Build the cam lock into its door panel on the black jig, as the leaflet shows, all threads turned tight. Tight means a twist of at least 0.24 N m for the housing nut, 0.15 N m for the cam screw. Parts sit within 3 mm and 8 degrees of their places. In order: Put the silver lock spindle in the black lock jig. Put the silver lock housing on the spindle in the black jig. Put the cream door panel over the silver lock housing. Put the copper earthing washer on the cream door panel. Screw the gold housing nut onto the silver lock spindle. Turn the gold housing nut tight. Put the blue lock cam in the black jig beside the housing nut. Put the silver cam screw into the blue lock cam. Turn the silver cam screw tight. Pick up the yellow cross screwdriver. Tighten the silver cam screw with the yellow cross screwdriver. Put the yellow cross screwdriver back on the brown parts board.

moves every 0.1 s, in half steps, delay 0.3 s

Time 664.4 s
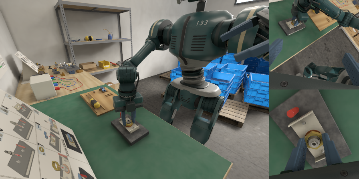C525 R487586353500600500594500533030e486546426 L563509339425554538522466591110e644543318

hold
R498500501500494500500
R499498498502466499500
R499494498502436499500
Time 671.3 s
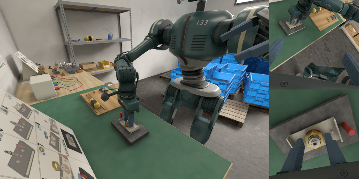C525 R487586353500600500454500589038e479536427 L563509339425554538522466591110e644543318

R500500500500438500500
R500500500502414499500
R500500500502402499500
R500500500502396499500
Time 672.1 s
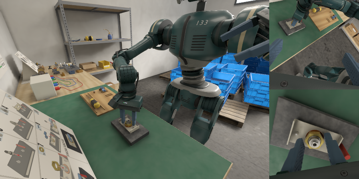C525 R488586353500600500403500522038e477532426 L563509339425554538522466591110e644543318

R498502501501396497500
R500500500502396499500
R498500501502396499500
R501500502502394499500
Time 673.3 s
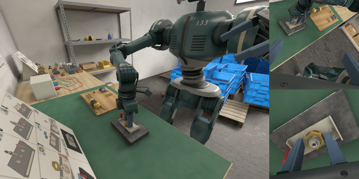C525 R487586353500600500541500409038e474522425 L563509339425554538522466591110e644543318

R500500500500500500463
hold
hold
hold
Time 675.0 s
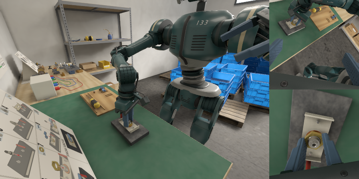C525 R487586353500600500437500422030e475527426 L563509339425554538522466591110e644543318

R502512499499606503500
R502512499499606503500
R502512499496606502500
R502512499496606502500e510528504
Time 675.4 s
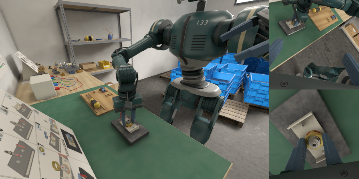C525 R487586353501600500402501478030e476529426 L563509339425554538522466591110e644543318

R502512499498606501500e513530501
R502512499498606501500
R502510499498606501500
R502510499498602501500
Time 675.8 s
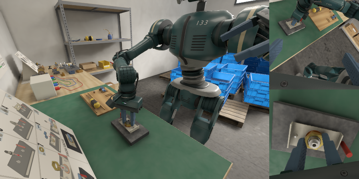C525 R487586353500600500420500560030e478534427 L563509339425554538522466592110e644543318

R502510499498582501500
R502510499500560500500
R501508497500534500500
R501506497500516500500
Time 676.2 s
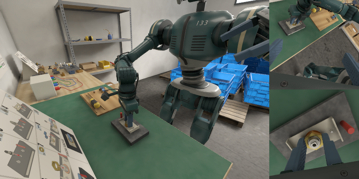C525 R487587353500600500470500595030e479537427 L563509339425554538522466591110e644543318

hold
hold
R502504499500486500500
R502502499499474498510
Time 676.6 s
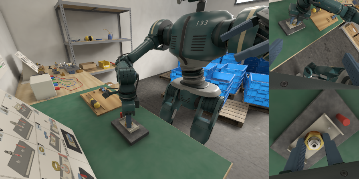C525 R487587353500600500489500599032e480539427 L563509339425554538522466591110e644543318

R501502497499478498500
R499500498500492500500
hold
R500496500
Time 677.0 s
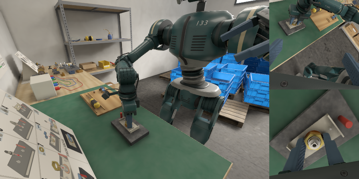C525 R488587353500600500478500598038e480538427 L563509339425554538522466591110e644543318

R500482500
R498466505500498500492
R485454526500486504500
R468452550497472510500
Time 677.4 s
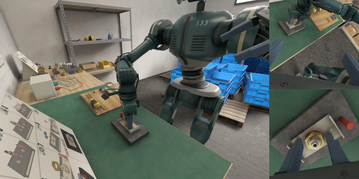C525 R487586353500600500477500597042e480537426 L563509339425554538522466591110e644543318

R454468573495458513500
R446488589493448514500
R442496595491444515500
R444498596490444513500
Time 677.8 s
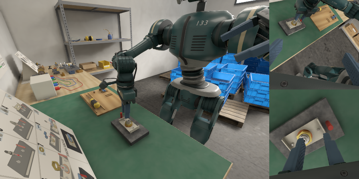C525 R483577360495600498463500593034e475534431 L563509339425554538522466591110e644543318

R445498594489446511500
R445498594487444512500
R445498594485444511500
R449500592483444507500
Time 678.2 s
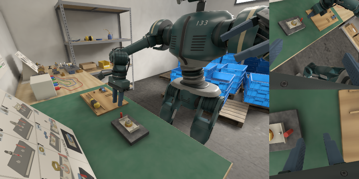C525 R471576380487598486429501571034e466531457 L563509339425554538522466591110e644543318

R449502592484444504500
R452504593484444502500
R454506592483444501500
R455508592483446501500
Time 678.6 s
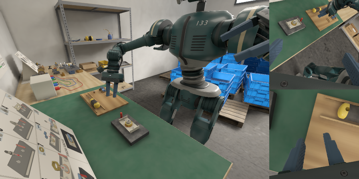C525 R460575400488594469407501537034e468525487 L563509339425554538522466591110e644543318

R457510589482448499500
R459510586481448497500
R458510588481446495500
R458508593480444493500
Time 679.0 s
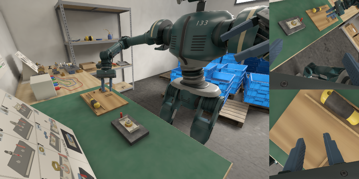C525 R450576419501589455400501499034e477514510 L563509339425554538522466591110e644543318

R460508592481444490500
R462508587483448490500
R472506568486458493500
R480502547491472495500
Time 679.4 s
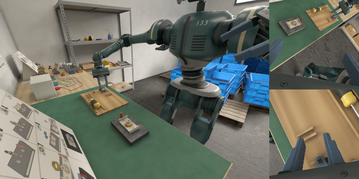C525 R440578439522582448408500461034e481510516 L563509339425554538522466591110e644543318

R490502523497484497500
R497502510
hold
hold
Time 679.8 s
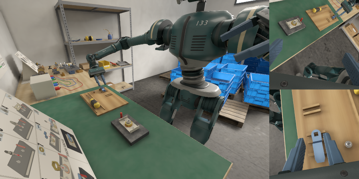C525 R435579452539577449421500439034e478515511 L563509339425554538522466591110e644543318

R500516494500504500500
R498532490500506500500
R499536492500506500500
R500530496
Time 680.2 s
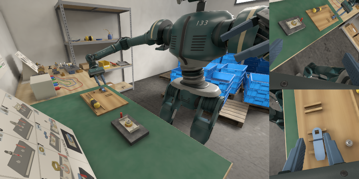C525 R435579453540577450422500438034e477516510 L563509339425554538522466591110e644543318

R501518497
hold
hold
hold
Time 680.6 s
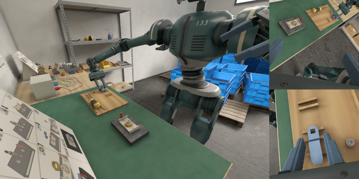C525 R435586451538576448420500440034e477518509 L563509339425554538522466591110e644543318

R500500500500500500466
hold
hold
hold
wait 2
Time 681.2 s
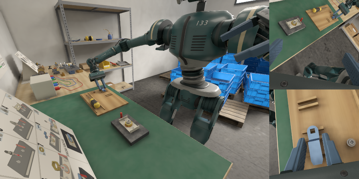C525 R435586451538577448420500440026e477519509 L563509339425554538522466591110e644543318

R500490500
R498472501
R504454488
R518444465
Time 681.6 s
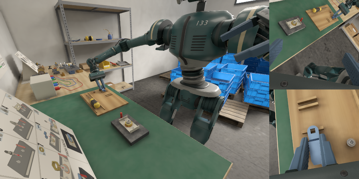C525 R435586451538576448420500440019e477519509 L563509339425554538522466591110e644543318

R531452440
R543470420
R548486407
R550490402
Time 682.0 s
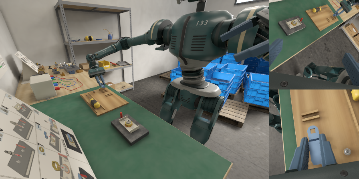C525 R438576444538577448420500440019e478515511 L563509339425554538522466591110e644543318

R550492402501500502500e485514474
R550494402e479512465
R550494402e479518459
R550496402498500501500
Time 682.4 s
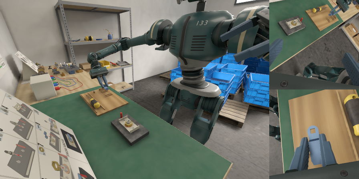C525 R449573424539577449420501440019e475517507 L563509339425554538522466591110e644543318

R550498402
R550500402
R549502402
R550502402499498503500
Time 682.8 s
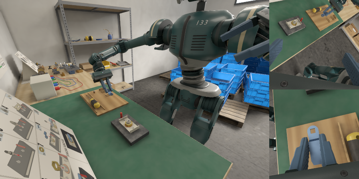C525 R460573403539576449420500440019e471522497 L563509339425554538522466591110e644543318

R551504403
R551504403
R550506406
R545506410e493508419
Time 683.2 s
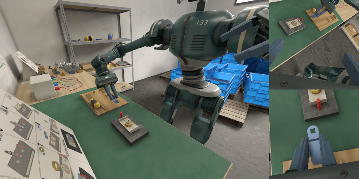C525 R469573384539576449421500439019e468527486 L563509339425554538522466591110e644543318

R536510429e497506434
R522518459e504512462
R508518484
R503510497
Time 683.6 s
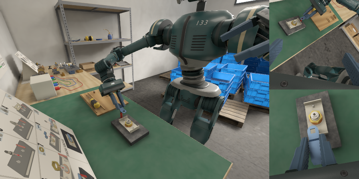C525 R479575365539576449421500439019e466531468 L563509339425554538522466591110e644543318

hold
hold
hold
R508498484501498502500
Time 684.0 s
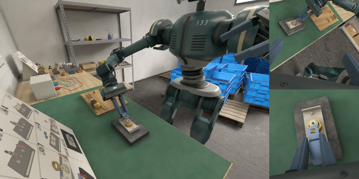C525 R481577361539576449420500439019e467533463 L563509339425554538522466591110e644543318

R516496470501496502500
R514498475
R503504490
R500506500
R500506500
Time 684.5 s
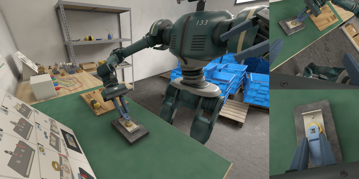C525 R483577358540577449421500438019e467533460 L563509339425554538522466591110e644543318

R500506500
hold
R498504501
R498504501
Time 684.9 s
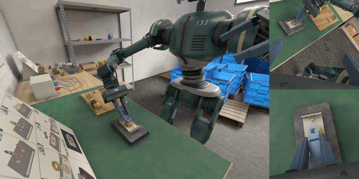C525 R483578357540577450422500438019e467533458 L563509339425554538522466591110e644543318

R500506500
R500508500500500500500
hold
hold
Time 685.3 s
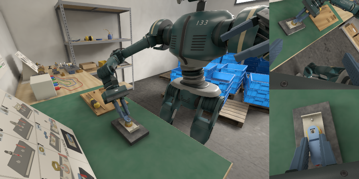C525 R483579357540577450422500438019e468534458 L563509339425554538522466591110e644543318

hold
R500504500502500499510
hold
hold
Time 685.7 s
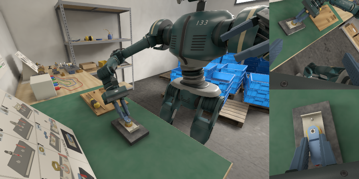C525 R483579357540576449422500438019e468534458 L563509339425554538522466591110e644543318

hold
R499490503
R494476507501500502500
R481472523504500505493
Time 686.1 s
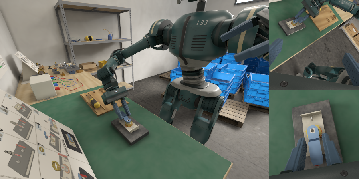C525 R483580357540577450422501438029e468534458 L563509339425554538522466591110e644543318

R462476550510500509500
R448484573513500510500
R440494585515500511500
R436498591516500513500
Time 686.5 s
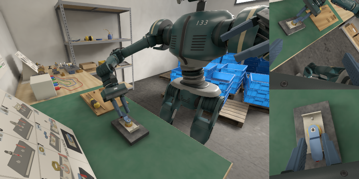C525 R481576360539579452422500438022e466530462 L563509339425554538522466591110e644543318

R436500591516500513500
R436500591518500512500
R437500589518500512500
R435500589517500515500
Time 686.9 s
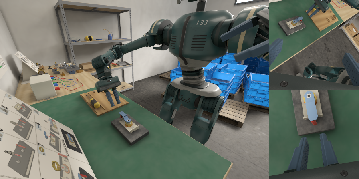C525 R468574378531586460422500438022e465525475 L563509339425554538522466591110e644543318

R435504589516500513500
R438506590518500512500
R436508591518500512500
R435510589516498513500
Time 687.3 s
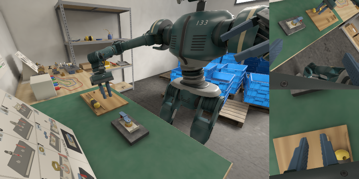C525 R456574395523592470421500438022e465521483 L563509339425554538522466591110e644543318

R435512589516498513500
R437514589516500513500
R437514589516500513500
R441514587516500513500
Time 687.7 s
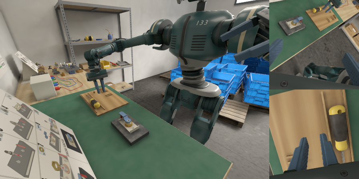C525 R441576417514598483422500437022e468517493 L563509339425554538522466591110e644543318

R445514581516500513500
R455512564513500510500
R467508546509500507500
R482504525
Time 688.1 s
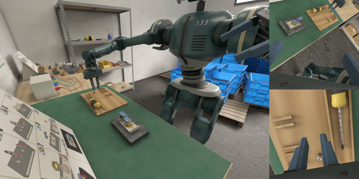C525 R430579433505600493422500438022e469515497 L563509339425554538522466591110e644543318

R493502509
hold
hold
hold
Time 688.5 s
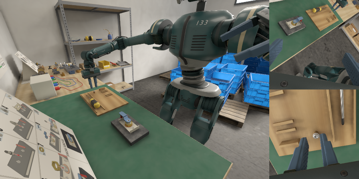C525 R422581444500600500422500438022e470514500 L563509339425554538522466591110e644543318

hold
hold
R501498497
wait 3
R499506498500508500500
R499514498501516502500
